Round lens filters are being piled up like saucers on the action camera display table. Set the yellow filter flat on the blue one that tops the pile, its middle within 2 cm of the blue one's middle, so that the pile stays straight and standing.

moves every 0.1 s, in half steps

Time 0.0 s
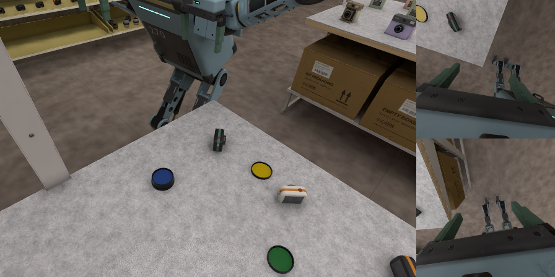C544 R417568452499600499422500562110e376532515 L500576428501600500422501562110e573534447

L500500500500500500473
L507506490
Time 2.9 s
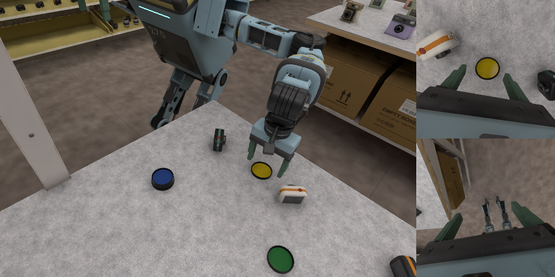C544 R417568452499600500422500562110e376532515 L547630362499600500422500563083e579578433

L497506503499500499500
L497510503
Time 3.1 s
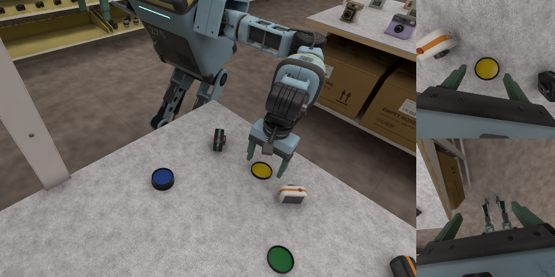C544 R417568452499600500422500562110e376532515 L546631363500600500422500562083e579577433

L497510503
L497510503
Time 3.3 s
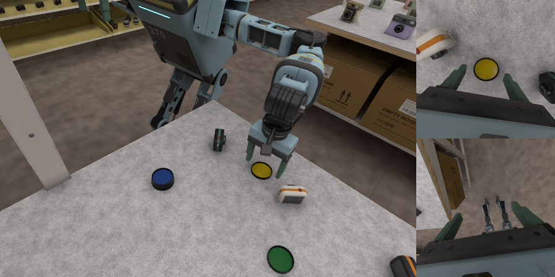C544 R417568452499600500422500562110e376532515 L546632363500600499422501563083e579576433

L499510501
L500510500
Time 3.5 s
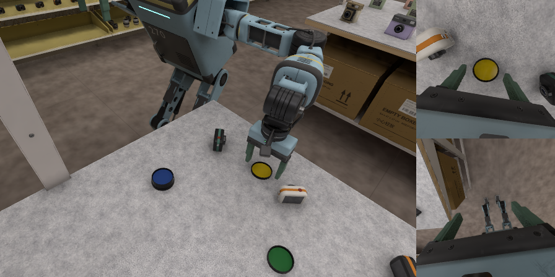C544 R417568452499600500422500562110e376532515 L546633363500600499422500563083e579576433

L500512500
L500512500
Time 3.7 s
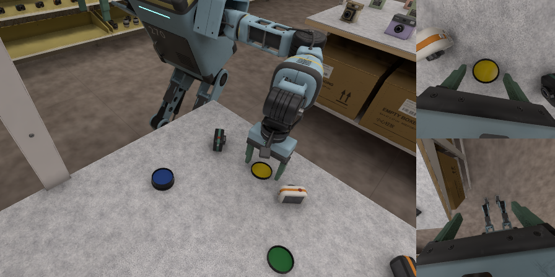C544 R417568452499600499422500562110e376532515 L546634363500600500422500563083e579576433

L500510500
L500510500
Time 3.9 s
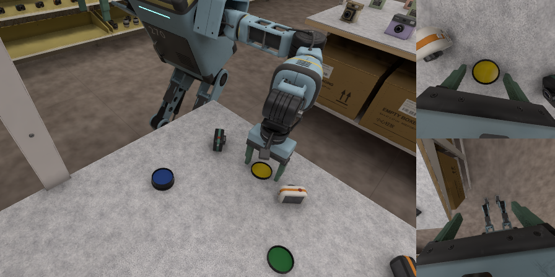C544 R417568452499600499422500562110e376532515 L546635363500600500422500563083e579577433

L500510500
L500510500
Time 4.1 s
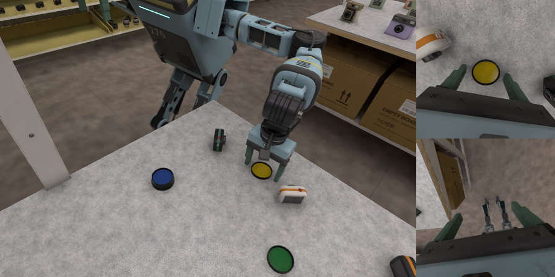C544 R417568453499600499422500562110e376532515 L546636363500600500422500563083e579577433

L500500500
hold
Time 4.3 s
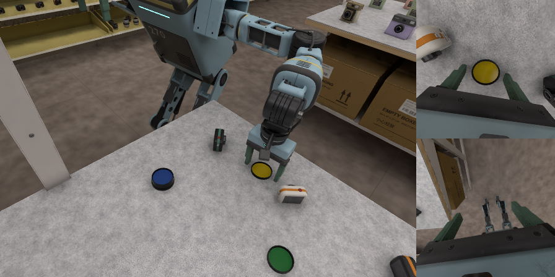C544 R417568452499600499422500562110e376532515 L546636363500600500422500562083e579577433

hold
hold
hold
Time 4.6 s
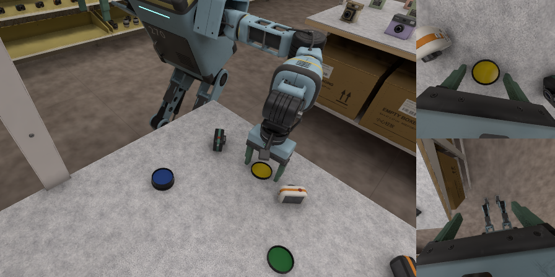C544 R417568452499600499422500562110e376532515 L546636363500600500422500563083e579576433

hold
L500498500
L500496500500498500472
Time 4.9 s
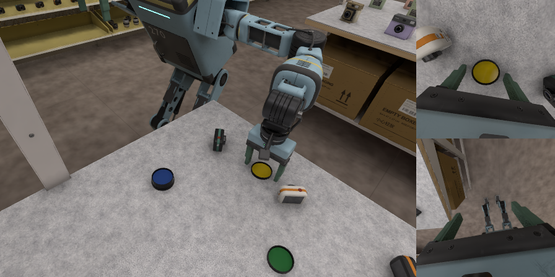C544 R417568452499600500422500562110e376532515 L546636363500600500422500562082e579576433

hold
hold
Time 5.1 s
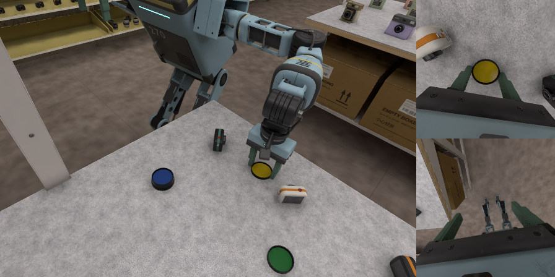C544 R417568452499600499422500562110e376532515 L546635363500600500421500562059e579576433

hold
hold
hold
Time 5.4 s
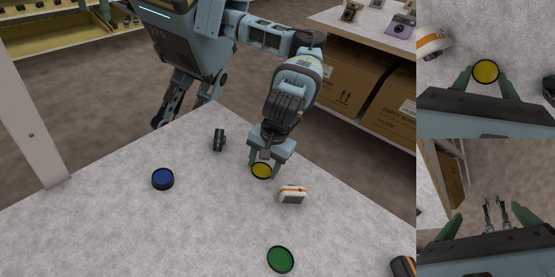C544 R417568452499600499422500562110e376532515 L546635363500600500421500562059e579576433

L497482500500500500494
L493462498
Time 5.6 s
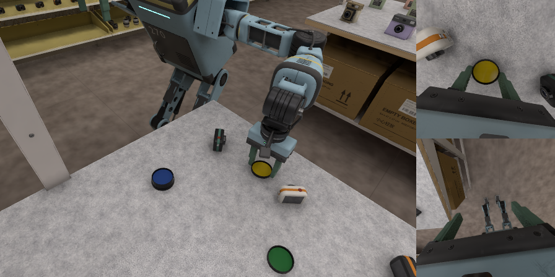C544 R417568452499600500422500562110e376532515 L546632363500600499421500562058e579576433

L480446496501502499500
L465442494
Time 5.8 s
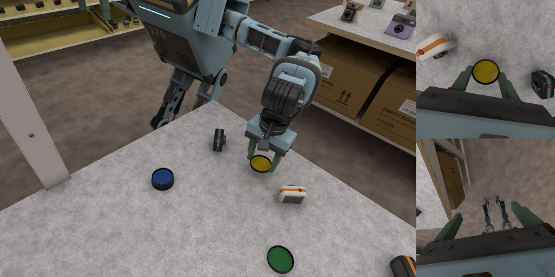C544 R417568453499600499422500562110e376532515 L543626363500600500422500563058e577583432

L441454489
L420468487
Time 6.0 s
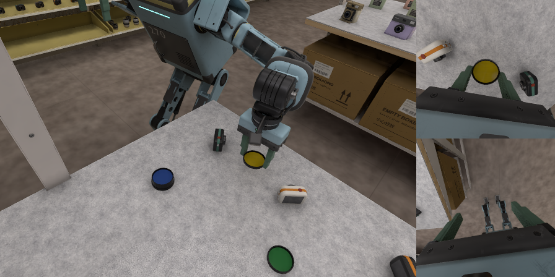C544 R418568452499600500422500562110e376532515 L536621361500600500422500562058e571591427

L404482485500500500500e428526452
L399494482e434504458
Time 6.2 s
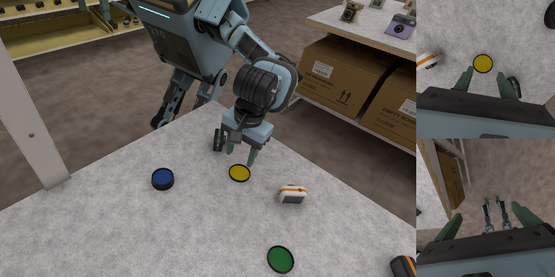C544 R417568452499600499422500562110e376531515 L525619359501600500422501562053e563595422

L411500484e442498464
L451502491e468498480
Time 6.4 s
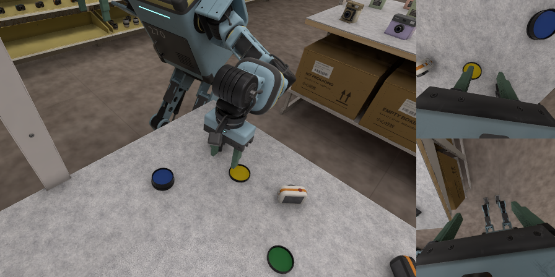C544 R417568452499600500422500562110e376532515 L516620358501600500422501563053e556595418

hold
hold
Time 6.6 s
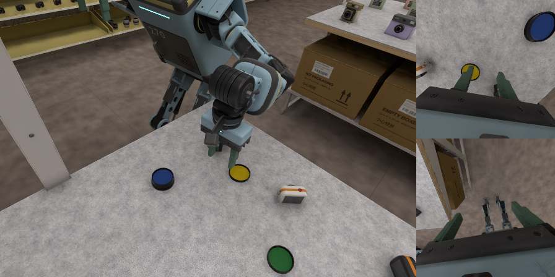C544 R417568452499600499422500562110e376532515 L516620358501600500422501562053e555594417

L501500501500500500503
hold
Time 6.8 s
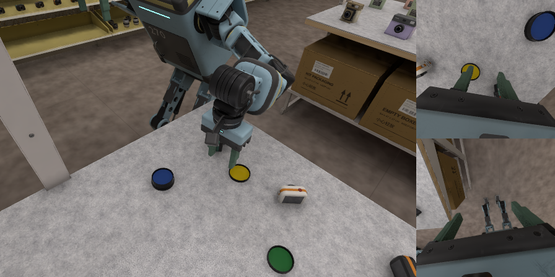C544 R417568452499600499422500562110e376532515 L516620358501600500422501562056e555594417

hold
L515504502500500500528e518490508
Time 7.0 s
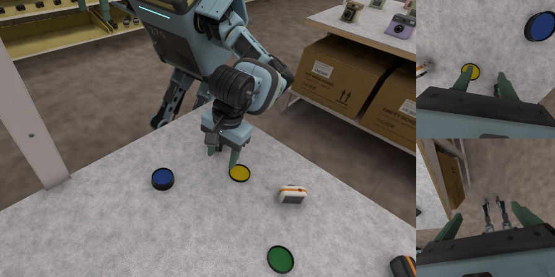C544 R417568452499600500422500562110e376532515 L516620358501600500422501562063e555594417

L534510504e535484517
L548518507e547480524
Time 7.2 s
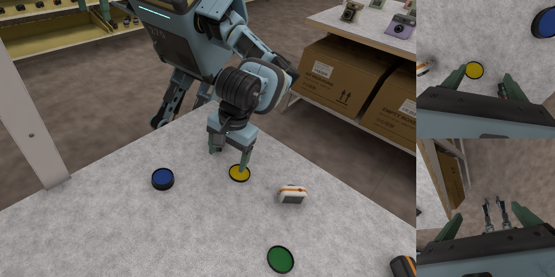C544 R417568452499600499422500562110e376532515 L520621358501600500422501562084e559593419

L553526508e548484529
L546532506
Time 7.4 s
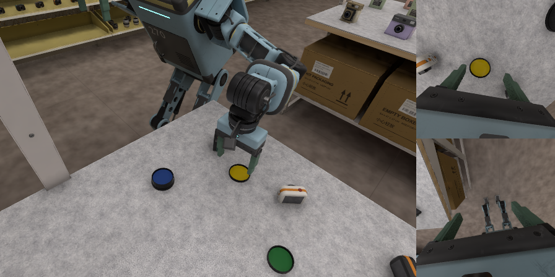C544 R417568452499600499422500562110e376532515 L526624359501600500422501562084e564591422

L534532504500500503500
L520528504
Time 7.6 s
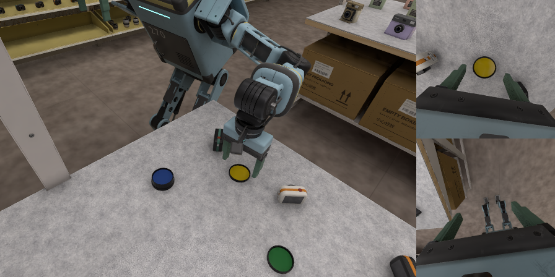C544 R417568452499600500422500562110e376532515 L530628360500600500422500562084e568590424

L508518500
L501510501
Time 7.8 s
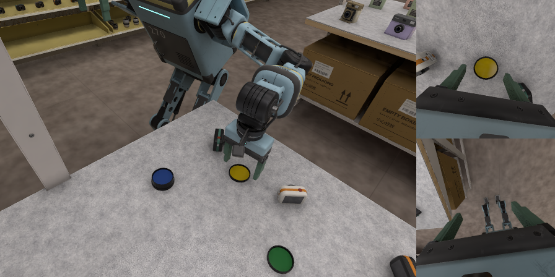C544 R417568452499600500422500562110e376532515 L530630360500600500422500562084e569589425

hold
L500500500
hold
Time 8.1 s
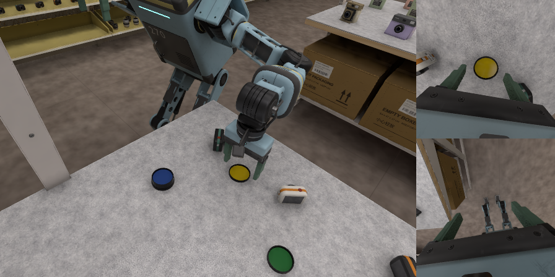C544 R417568452499600499422500562110e376532515 L530630360500600500422500562084e569589425

L500502500
L500506500
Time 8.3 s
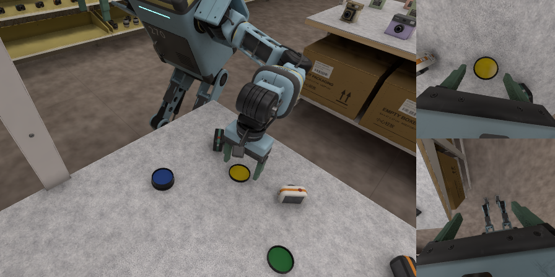C544 R417568452499600500422500562110e376532515 L530630360500600500422500562084e569589425

L500508500
L500510500
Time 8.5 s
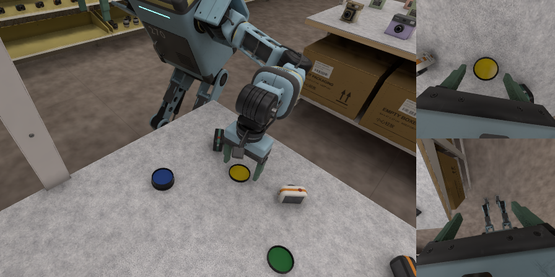C544 R417568452499600499422500562110e376532515 L530631360500600500422500562084e569590425

L500512500
L500510500
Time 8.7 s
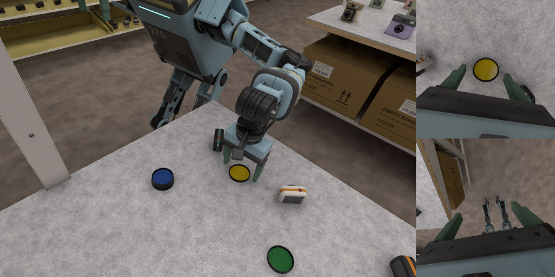C544 R417568452499600499422500562110e376532515 L530633360500600500422500562084e570590425

L500510500
L500510500
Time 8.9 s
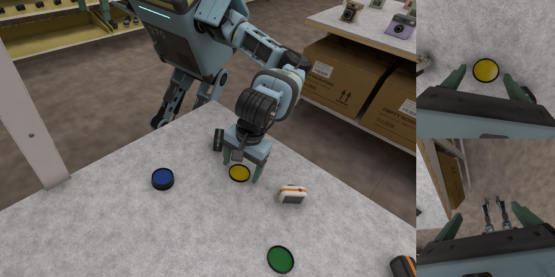C544 R417568452499600499422500562110e376532515 L530634360500600500422500562084e570590425

L500512500
L500510500
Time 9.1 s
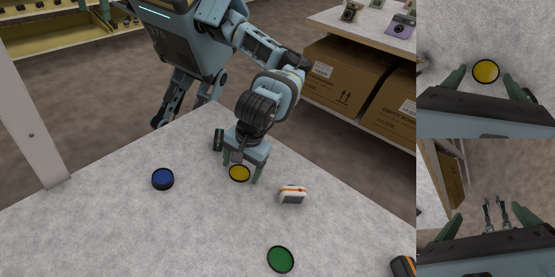C544 R417568452499600499422500562110e376532515 L530635360500600500422500562084e570590426

L500510500
L500510500
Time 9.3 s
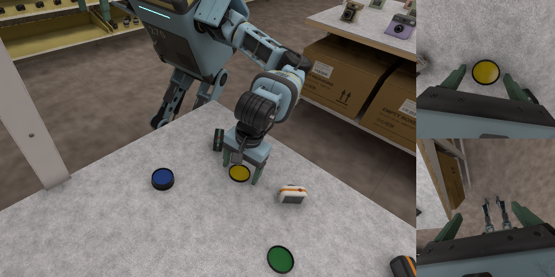C544 R417568453499600499422500562110e376532515 L530636360500600500422500562084e570590426

L500500500
hold
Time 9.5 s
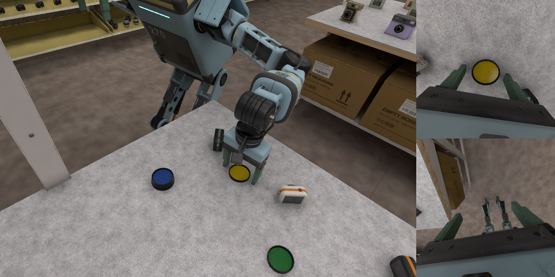C544 R417568452499600499422500562110e376532515 L530636360500600500422500562084e570590426

hold
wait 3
L500498500
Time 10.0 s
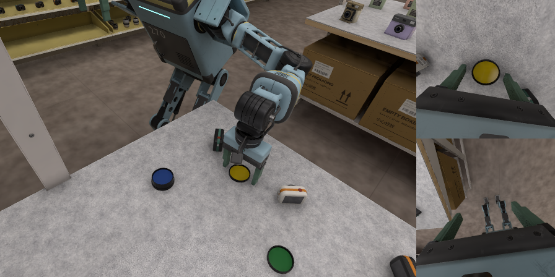C544 R417568452499600499422500562110e376532515 L530636360500600500422500562084e570590426

L500496500500500500469
hold
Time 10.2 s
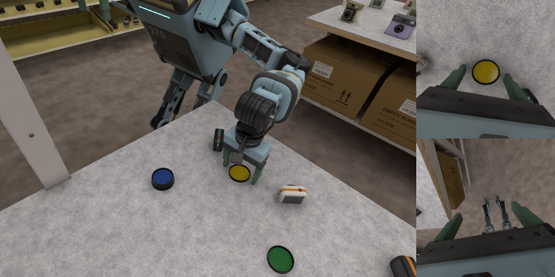C544 R417568452499600500422500562110e376532515 L530635360500600500422500562080e570590426

hold
hold
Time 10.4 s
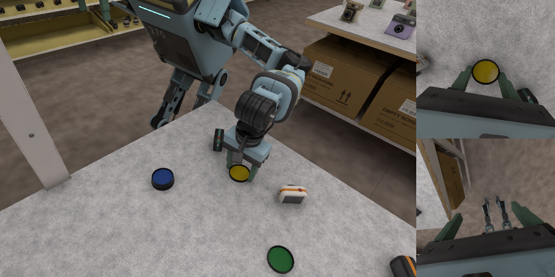C544 R417568452499600499422500562110e376532515 L530635360500600500422500562059e570590426

hold
hold
L500500500500500500492
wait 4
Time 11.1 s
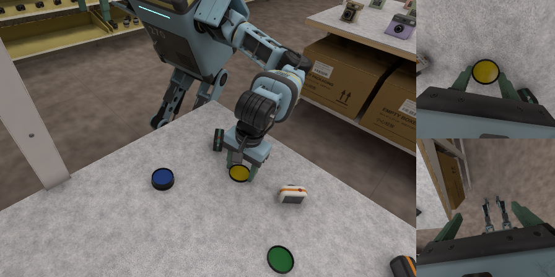C544 R417568452499600499422500562110e376532515 L530635360500600500422500562058e570590426

L499484499
L494464497
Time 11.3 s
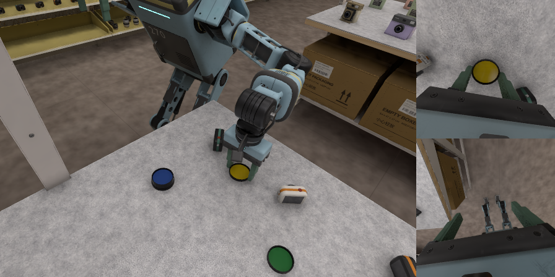C544 R417568452499600500422500562110e376532515 L530633360500600500422500562058e570590425

L483448497
L466440496
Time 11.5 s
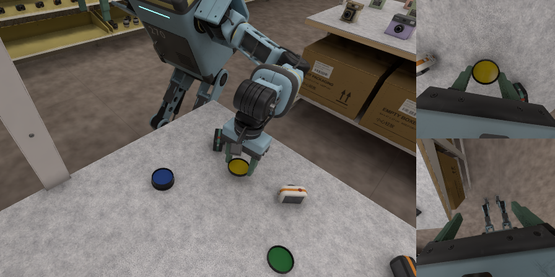C544 R417568452499600499422500562110e376532515 L527626359500600500422500562058e568590424

L442448491
L421464486e435502459
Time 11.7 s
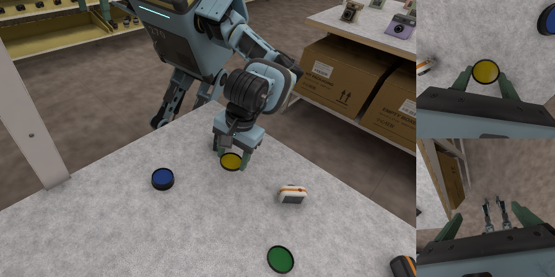C544 R418568453499600499422500562110e376532515 L520621358500600500422500562058e562592420

L409482484e432490459
L404494482e435484465
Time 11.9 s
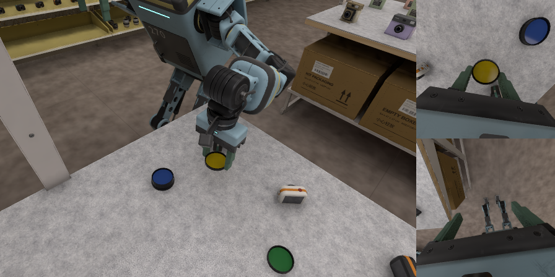C544 R417568452499600500422500562110e376531515 L510619356500600500422500562058e555591416

L406500484500498500500e429490468
L406502484e427488472
